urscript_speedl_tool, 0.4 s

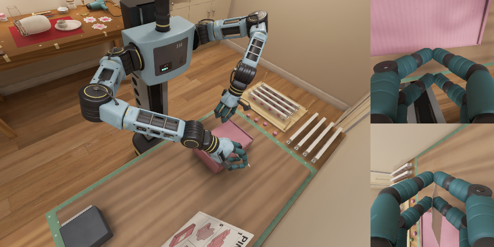R 235 570 311, 84 54 -8, -53 76 -38, 0, tips 19 -5 131, 19 8 131, -19 7 130, -19 -6 131. L 204 613 548, -22 96 -19, -74 -29 -60, 0, tips 19 7 130, 19 -6 130, -19 -4 130, -19 9 130. Base. Camera 782, 5 77 64, 100 -6 0

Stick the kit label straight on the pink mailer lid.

speedl(in_tool([-0.150, -0.058, 0.072, 0.30, -0.66, -0.44]), a=5) # right
rq_move(255) # right
set_thumb([0.000, 0.000, 0.000]) # right
set_index([0.000, 0.000, 0.000]) # right
set_middle([0.000, 0.000, 0.000]) # right
set_ring([0.000, 0.000, 0.000]) # right
speedl(in_tool([0.000, 0.000, 0.000, 0.00, 0.00, 0.00]), a=5) # left
rq_move(255) # left
set_thumb([0.000, 0.000, 0.000]) # left
set_index([0.000, 0.000, 0.000]) # left
set_middle([0.000, 0.000, 0.000]) # left
set_ring([0.000, 0.000, 0.000]) # left
set_base([0.000, 0.000, 0.000])
